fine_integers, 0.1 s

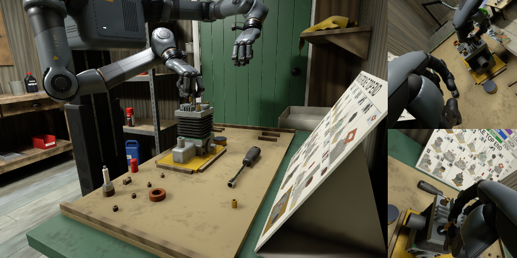R 421 -7 192, 4 -4 -100, 97 -25 5, 0, tips 17 35 107, 25 56 109, 6 45 64, -13 42 57. L 520 194 285, 0 0 -100, -4 100 0, 3, tips 17 -32 107, 25 -60 109, 6 -44 75, -13 -40 67. Base. Camera 848 -650 301, -53 81 -26, 84 54 -5
42051,-733,19173,24454,18865,128,0,1740,3480,10739,2474,5588,10901,560,4488,6352,-1350,4225,5663,51999,19404,28462,658,-31361,-17,314,1690,-3226,10748,2515,-6022,10907,560,-4359,7501,-1308,-3994,6655,0,0,0

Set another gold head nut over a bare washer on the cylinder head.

42074,-721,18619,24464,18855,143,23,1847,3965,10495,2475,5029,10585,560,4490,6343,-1326,4145,5709,51980,19390,28478,657,-31363,-18,357,1680,-3219,10754,2511,-6010,10900,560,-4357,7479,-1312,-3993,6665,0,-1,4
